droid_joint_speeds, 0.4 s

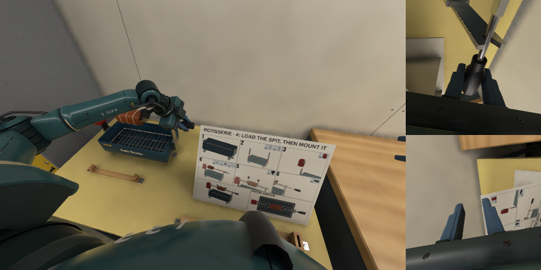R joints 79 95 -65 137 71 -57 -51, 429 -321 361, 75 14 -65, -63 -13 -76, 30. L joints 60 60 -62 109 -109 63 136, 519 228 211, 44 -31 -84, 89 8 44, 27. Torso joints 483. Base. Head 18 44. Camera 107 24 594, 68 22 -69, 31 -95 0

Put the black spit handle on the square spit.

[0.00, 0.01, 0.00, 0.01, 0.00, 0.00, 0.00, 0.73, 0.24, -0.33, 0.00, -0.63, 0.61, 0.70, -0.20, 1.00, 0.000, 0.000, 0.000, 0.000, 0.00, 0.00]
